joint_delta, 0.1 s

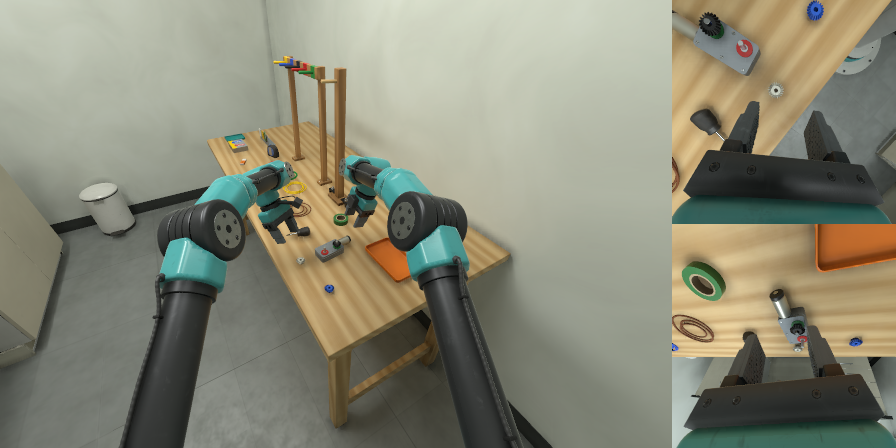R joints -9 64 47 -4 68 -104, 830 -128 130, 4 29 -96, -91 -38 -16, 53. L joints -10 64 48 5 83 -115, 765 102 124, -27 -37 -89, -81 59 -1, 57. Camera 56 -6 714, 79 -6 -62, -7 -100 0

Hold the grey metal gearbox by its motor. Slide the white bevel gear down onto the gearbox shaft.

R505554414516548426500 L496562408501570440500
